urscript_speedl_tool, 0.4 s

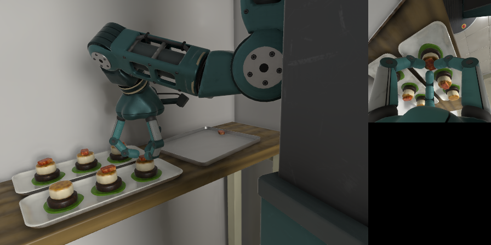R -98 208 548, 0 100 0, -38 0 -93, 21, tips 0 -19 136, 16 9 136, -15 9 136. Base. Camera 255, -1 24 97, 100 5 0

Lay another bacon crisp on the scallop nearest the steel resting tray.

speedl(in_tool([0.000, 0.000, 0.000, 0.00, 0.00, 0.00]), a=5)
rq_move(218)
set_thumb([0.000, -0.004, 0.002])
set_index([0.007, 0.005, 0.003])
set_middle([-0.006, 0.002, 0.002])
set_base([0.000, 0.000, 0.000])
